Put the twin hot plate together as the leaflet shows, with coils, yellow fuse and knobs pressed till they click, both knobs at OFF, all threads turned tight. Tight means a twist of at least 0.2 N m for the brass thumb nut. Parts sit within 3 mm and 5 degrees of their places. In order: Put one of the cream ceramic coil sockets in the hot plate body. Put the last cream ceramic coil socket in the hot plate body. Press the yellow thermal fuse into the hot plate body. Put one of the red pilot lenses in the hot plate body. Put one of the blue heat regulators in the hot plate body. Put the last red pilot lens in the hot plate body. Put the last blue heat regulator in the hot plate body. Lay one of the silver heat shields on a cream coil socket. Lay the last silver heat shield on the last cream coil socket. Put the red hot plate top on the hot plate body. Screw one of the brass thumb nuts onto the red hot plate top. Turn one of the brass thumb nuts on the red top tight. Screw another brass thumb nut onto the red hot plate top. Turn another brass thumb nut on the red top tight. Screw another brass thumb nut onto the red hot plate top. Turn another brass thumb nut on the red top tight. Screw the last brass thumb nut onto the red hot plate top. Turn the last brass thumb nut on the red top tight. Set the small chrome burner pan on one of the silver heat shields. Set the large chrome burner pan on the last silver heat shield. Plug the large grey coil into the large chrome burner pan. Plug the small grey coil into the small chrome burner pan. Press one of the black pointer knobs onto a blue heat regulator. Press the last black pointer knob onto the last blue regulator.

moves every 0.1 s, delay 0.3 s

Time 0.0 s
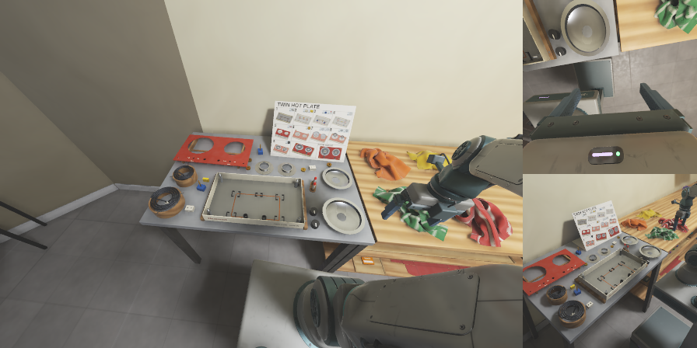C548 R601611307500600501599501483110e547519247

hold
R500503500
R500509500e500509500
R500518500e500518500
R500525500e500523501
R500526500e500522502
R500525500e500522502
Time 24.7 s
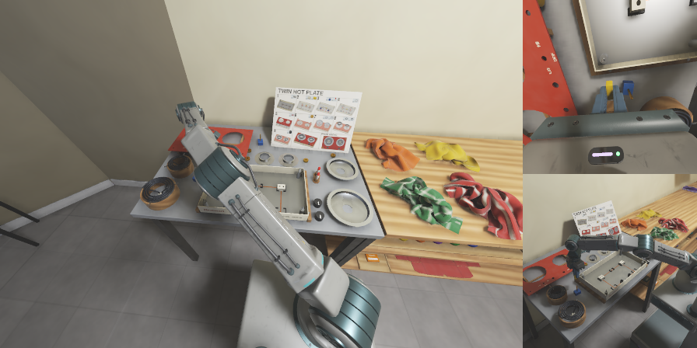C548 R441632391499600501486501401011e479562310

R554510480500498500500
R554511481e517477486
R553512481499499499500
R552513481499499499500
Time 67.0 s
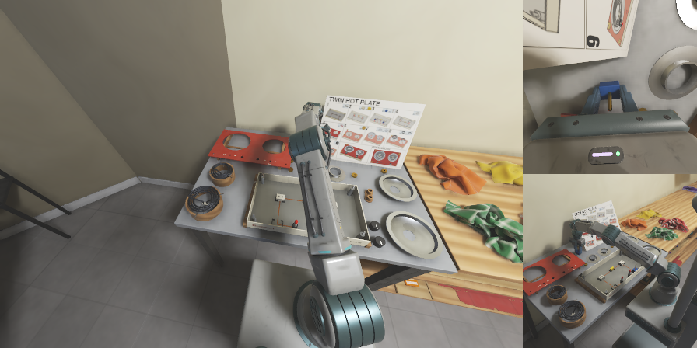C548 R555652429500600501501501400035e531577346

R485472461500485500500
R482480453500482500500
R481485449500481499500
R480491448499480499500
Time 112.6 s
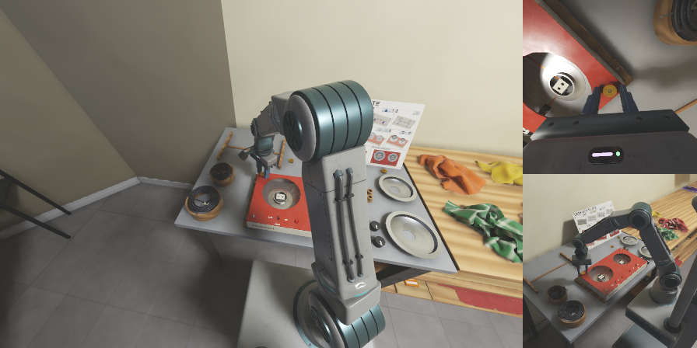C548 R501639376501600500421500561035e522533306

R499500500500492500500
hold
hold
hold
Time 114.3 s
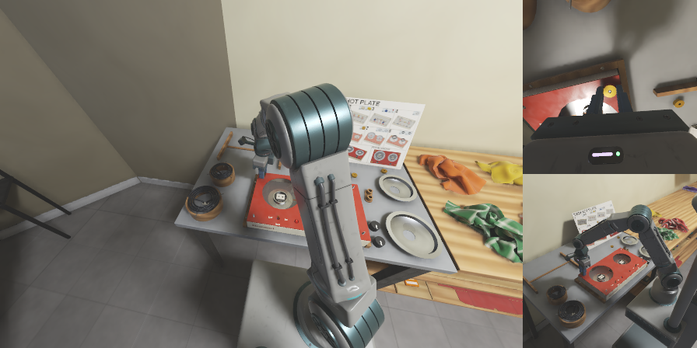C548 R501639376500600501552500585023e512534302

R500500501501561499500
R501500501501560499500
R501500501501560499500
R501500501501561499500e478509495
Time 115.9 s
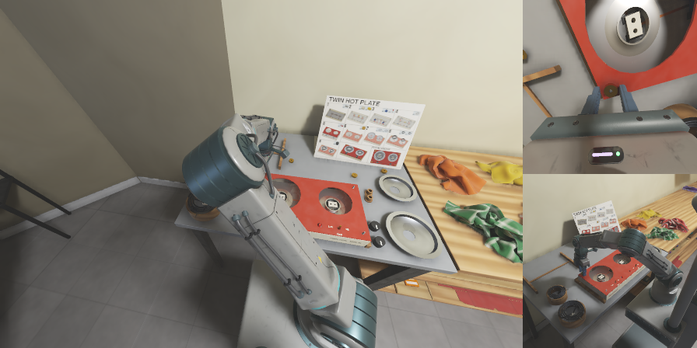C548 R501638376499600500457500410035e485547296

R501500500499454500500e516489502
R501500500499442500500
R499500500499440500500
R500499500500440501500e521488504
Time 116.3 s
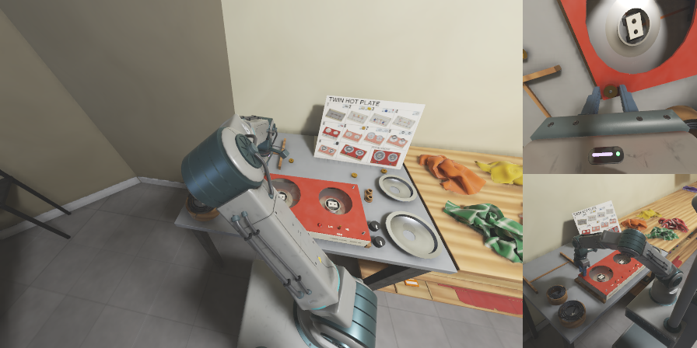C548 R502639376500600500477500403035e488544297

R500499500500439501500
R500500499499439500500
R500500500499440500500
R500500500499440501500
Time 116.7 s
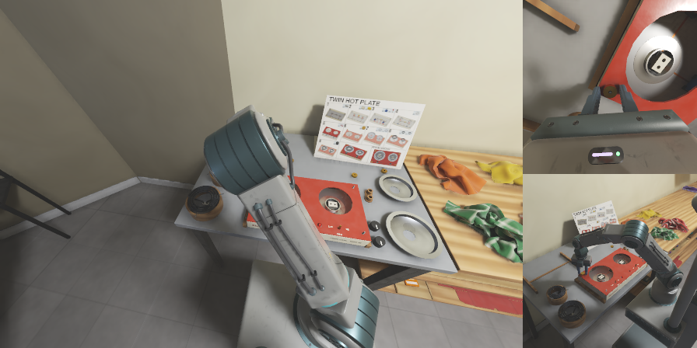C548 R501638376500600501558500419035e496539298

R500500500500440501500e516494505
R500500500500440500500
R500500499500440500500
R500500500499439500500
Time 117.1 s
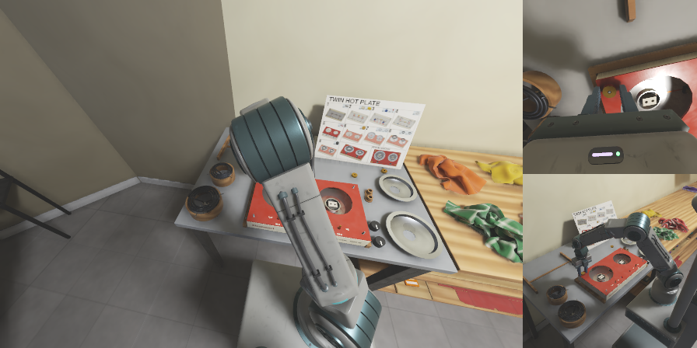C548 R501639376500600500600500491035e505536300

R501500500499439500500
R499500500500440501500e514498504
R500500500500440501500
R500500500500440500500
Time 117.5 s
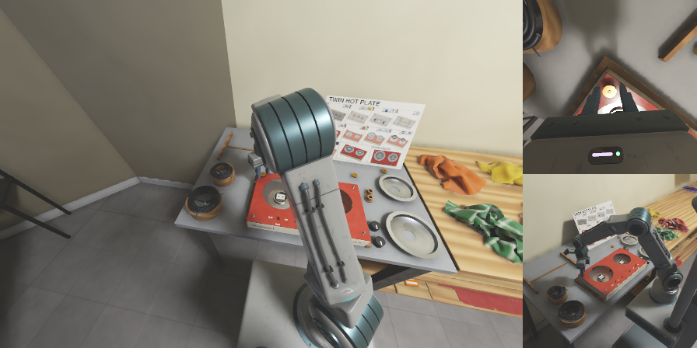C548 R501639376500600500572499570035e511534303

R500500500500440500500
R500500500500440501500
R500500500500440501500e512499504
R500500500500439500500
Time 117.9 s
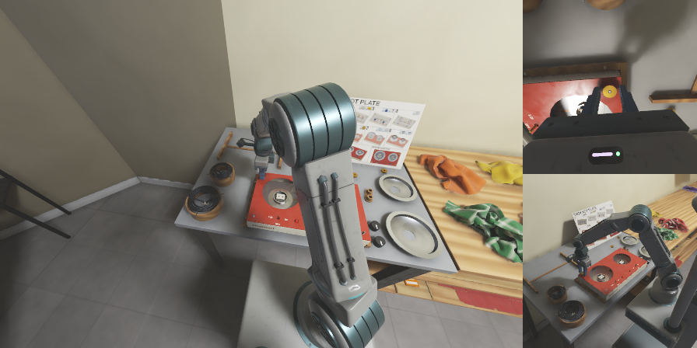C548 R501639376500600501495499600035e517533304

R499500499500441500500
R501499500500450500500
R501500500500461501465
R500500500500477500500
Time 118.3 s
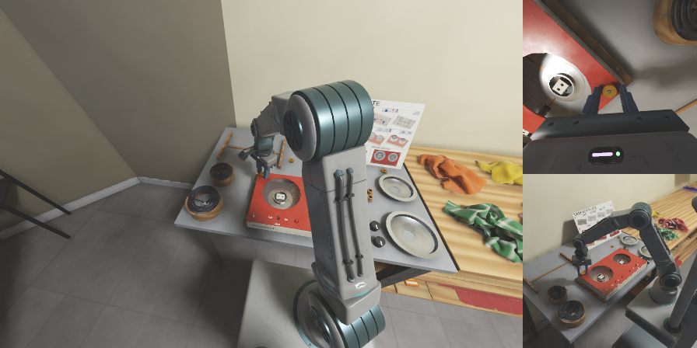C548 R501639376500600501421500561035e523533306

hold
hold
hold
hold
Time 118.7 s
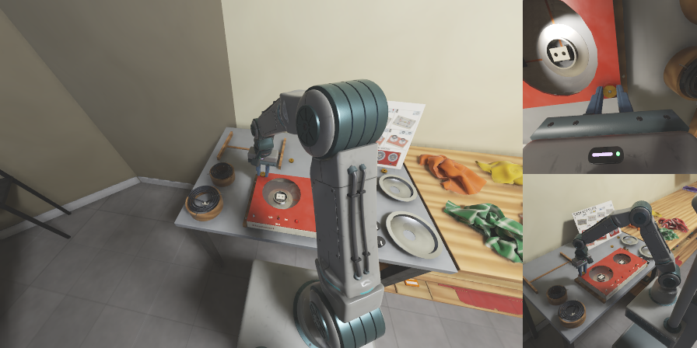C548 R501639376500600501402500519023e525533307

R500500500500524500500
R500500500500547500500e487500496
R500500500500558500500
R500500500500559499500
R500500500500560499500
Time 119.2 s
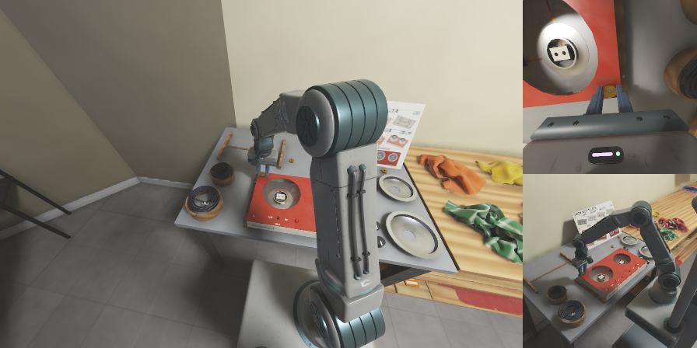C548 R501639376500600501408500539023e523533306

R500500500500559499500
R500500500500559500500e484502496
R500500500500559500500
R500500500500560499500
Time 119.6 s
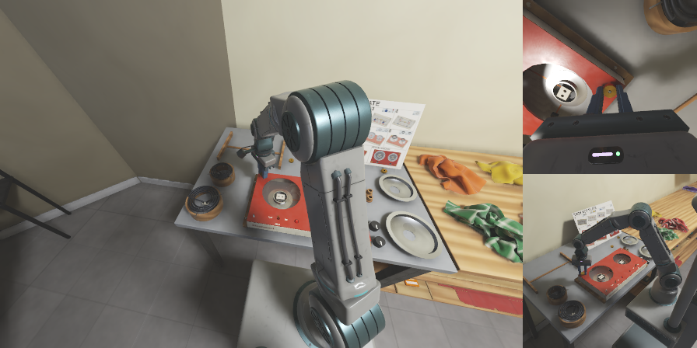C548 R501639376500600501468499595023e518533304

R500500500500560499500
R500500501500559500500
R500500501500559500500e483505495
R501500501500559499500
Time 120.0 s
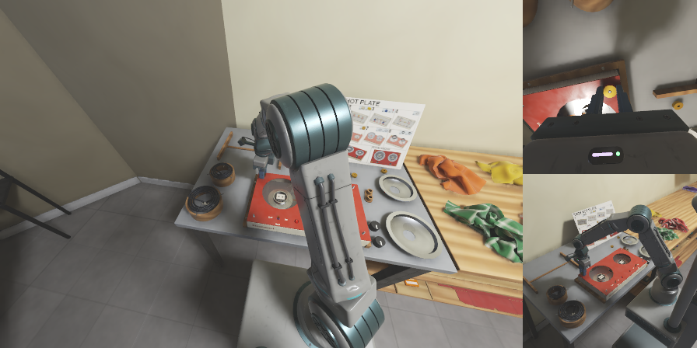C548 R501639376500600500549500587023e511534302

R501500501501560499500
R501500501501560499500
R501500501501560499500
R501500501501559499500e479508495
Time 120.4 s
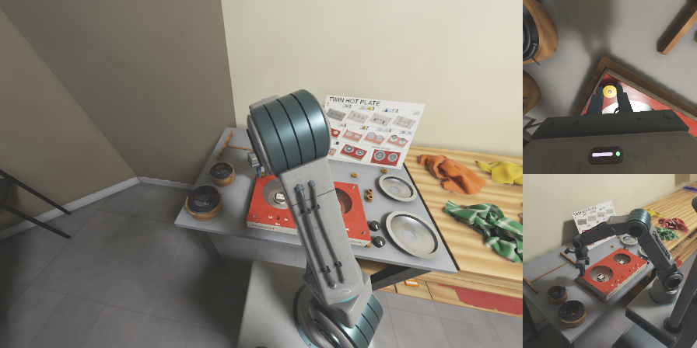C548 R501639376500600500598500522023e505536301

R501500501501559499500
R501500501501559499500
R501499501501557499500
R501499501500546499500e481510496
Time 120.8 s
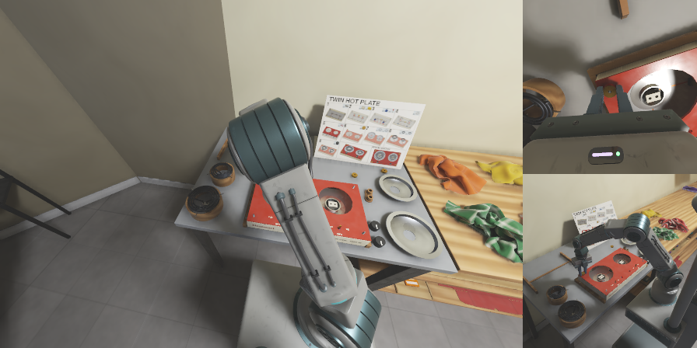C548 R501639376499600500581501442023e497539299

R502499501500533499500
R502499501500526499500
R502499501500524499500
R502499501500524499500
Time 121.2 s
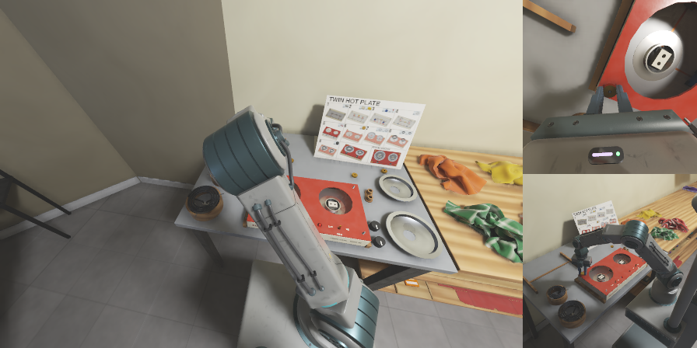C548 R501639376499600500523500403023e491542297

R502499501500524499500
R502499501500524499500
R502499501500523499500
R502499501501519499500
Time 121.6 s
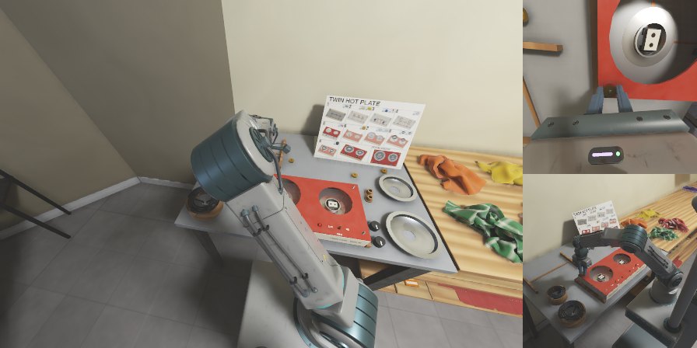C548 R501639376499600500488500401023e487544297

R500500500500498500500
hold
hold
hold
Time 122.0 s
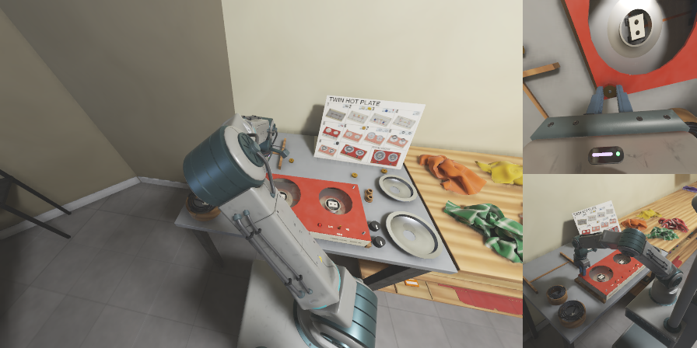C548 R501639376500600500463500407023e486546296

R501500500
R501500500500499500511
hold
hold
hold
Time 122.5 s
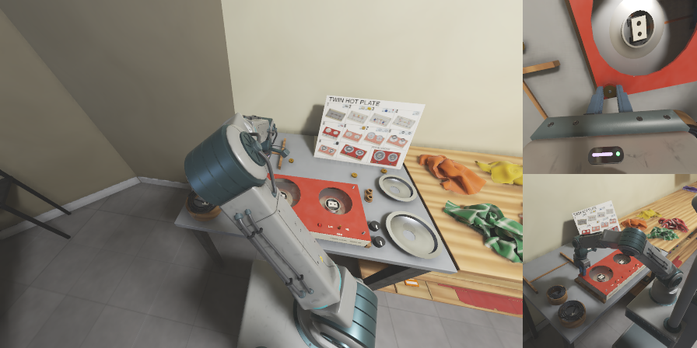C548 R501639376500600500470500405023e486545297

hold
hold
R503488503500496500500
R508478509500490500500
R520482521500477501500
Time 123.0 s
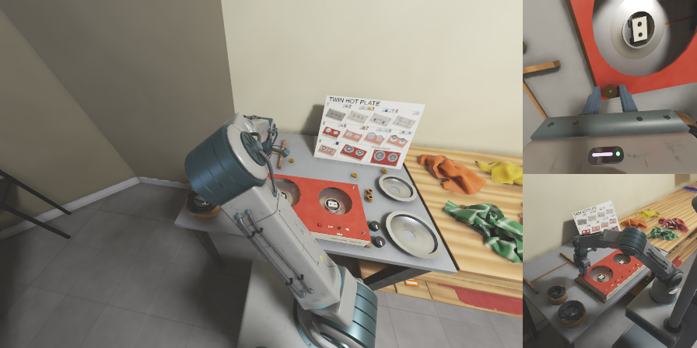C548 R501639376500600500470500405034e486545297

R531497531499464501506
R538509538499457501500e525509540
R538513539500455501500e525514541
R537516538500455501500
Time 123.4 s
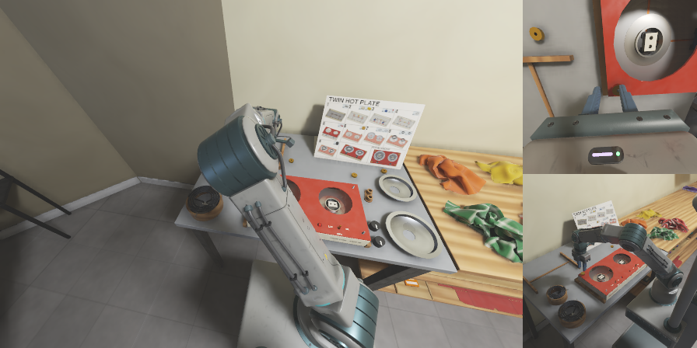C548 R508633383500600500500500400039e493544303

R537517538500455501500
R538518538501455501500
R536519537501456501500
R531518531501463501500
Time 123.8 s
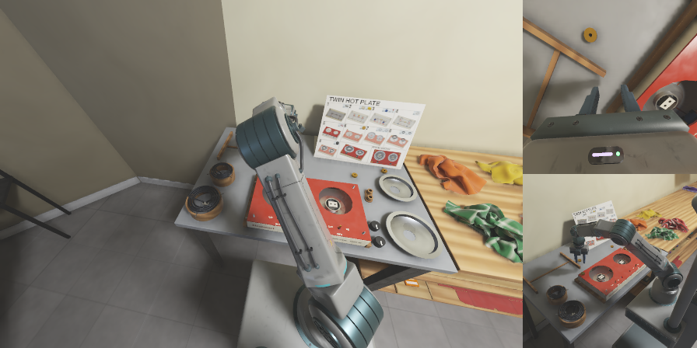C548 R524639399500600499560500420040e505550320

R524517523500471501500
R513510513501484500500
R505504505501494500500
hold
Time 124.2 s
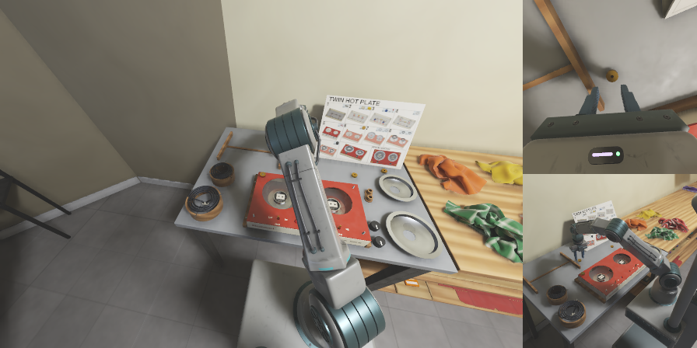C548 R537646412499600499592501461040e517558332

hold
R500505499
R499509498
R500512498500499500500
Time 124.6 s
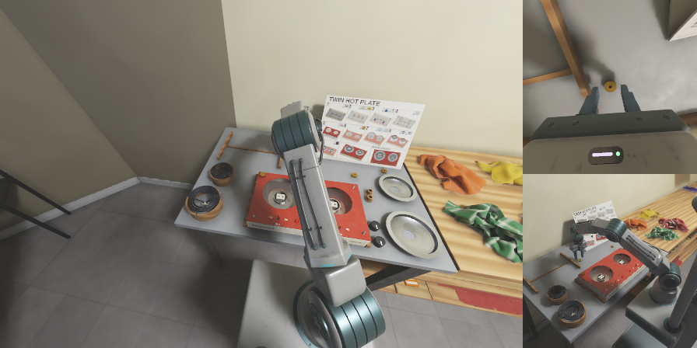C548 R538647413499600500594501466040e518559334

R500512499e495505502
R500509499
R499505500
R501501500
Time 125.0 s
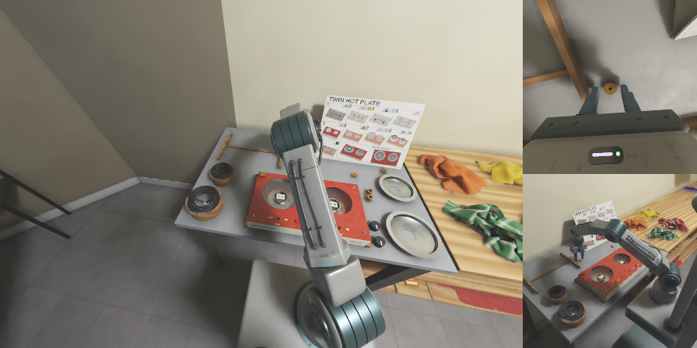C548 R538652413499600500594501467040e517560334

hold
R500500500501500500460
hold
R500500500500500500500
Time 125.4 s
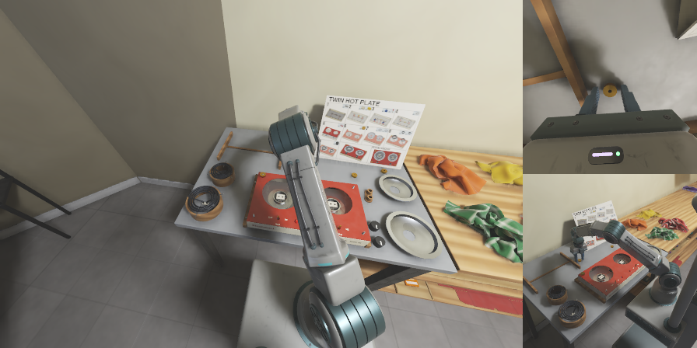C548 R538653412499600500594501467040e517561335

hold
hold
hold
R496485493500492500500
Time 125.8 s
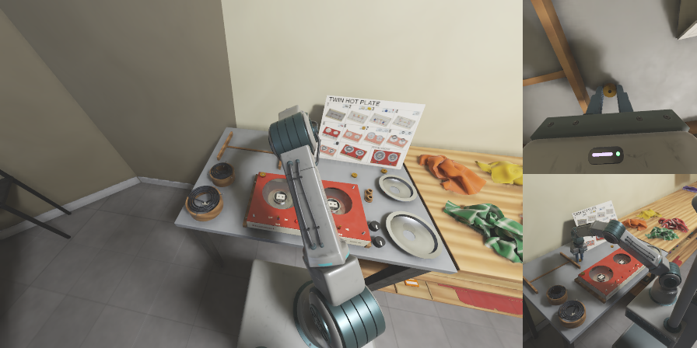C548 R538653412499600500594501467024e517561335

R492472485500482500500
R486467474501470500500
R483475467500461500500
R481482463500456500500
R481486462500456500500
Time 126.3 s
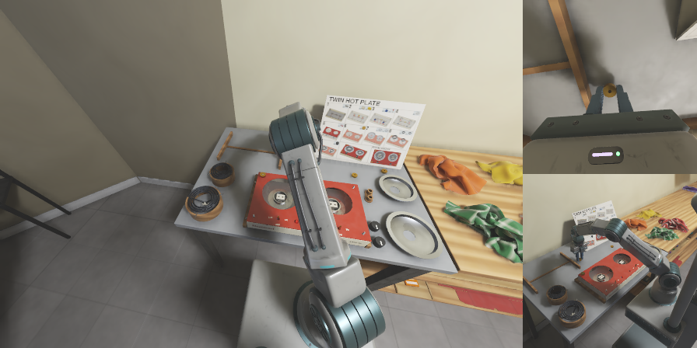C548 R536646409499600501599501483024e517553328

R480489462500456500500
R480491463500455500500e504476470
R481493463500455500500
R481494462500456500500
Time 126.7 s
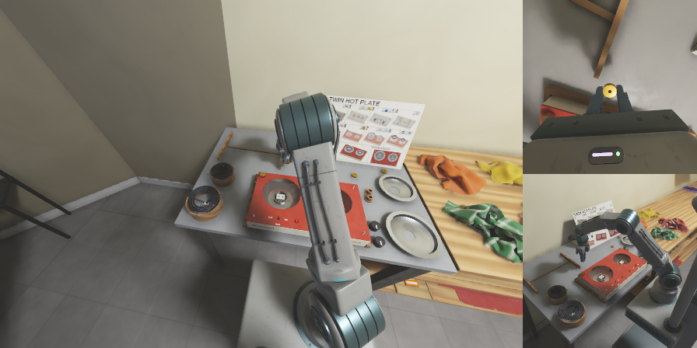C548 R528639393499600501590500543024e519539315

R481494462500456500500
R481494462500456500500
R481495463500455499500
R481496463500455500500
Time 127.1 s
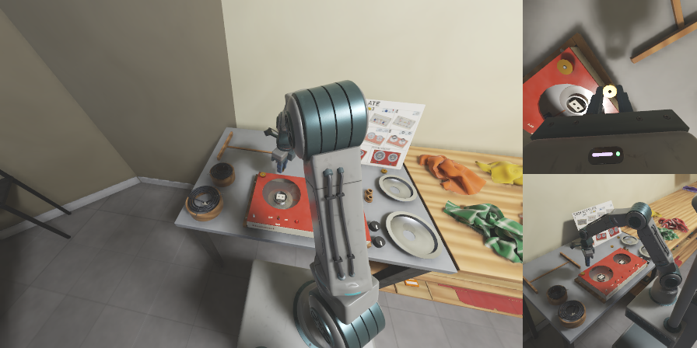C548 R520637378499600501547499588024e522531302

R481496463500456500500
R481495462500456500500
R480495462500456500500
R480495462499456500500
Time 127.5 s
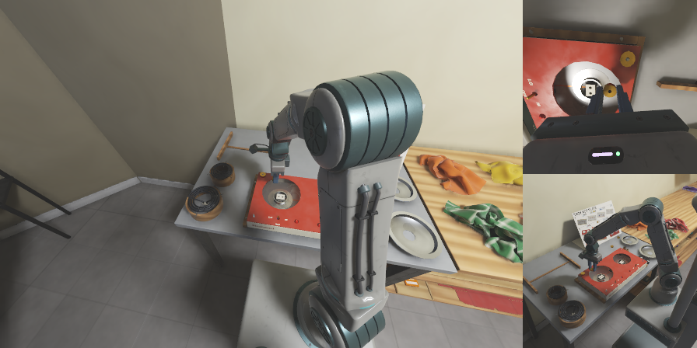C548 R512635363499600501485499599024e527525292

R481496463499456500500
R481496463500455500500
R481496463500455500500
R481495463500456500500
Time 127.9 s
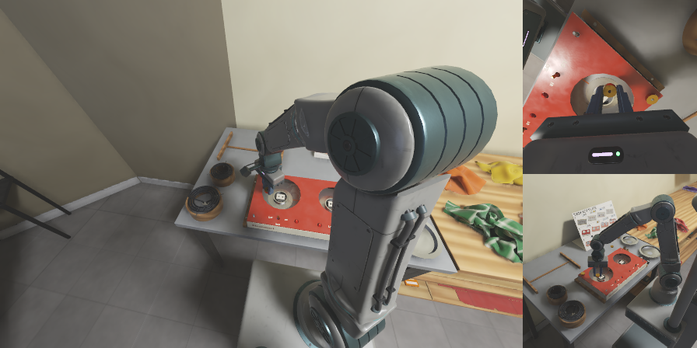C548 R504633347500600501430499571024e530521282

R482496465500460500500
R485497470500465500500
R491500482499479500500
R497502494499492500500
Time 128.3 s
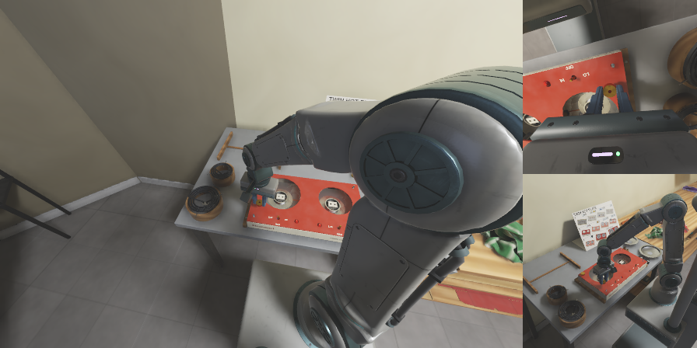C548 R496632332500600501401500516024e533519273

R500503499
hold
hold
hold
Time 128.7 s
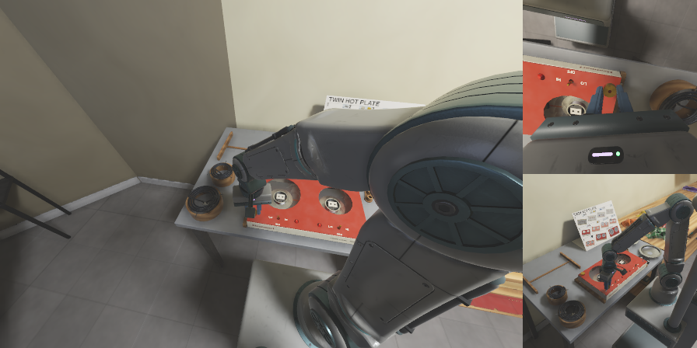C548 R493632326500600501400500490024e533519271

R499504504
R499507507
R500509506
R500507502
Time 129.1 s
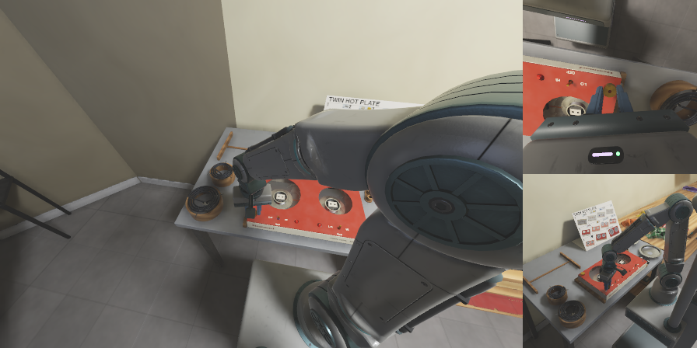C548 R493633326500600501400500491024e533519272

R500506500501500500500
R500506500
hold
R500502500
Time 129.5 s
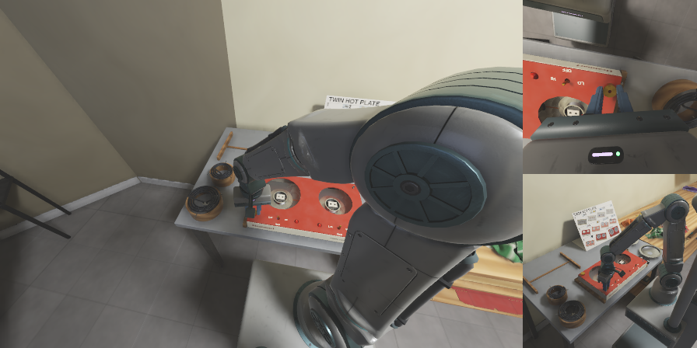C548 R492636328500600501400500491024e531520275

hold
hold
R500504500
R500507500500504500500
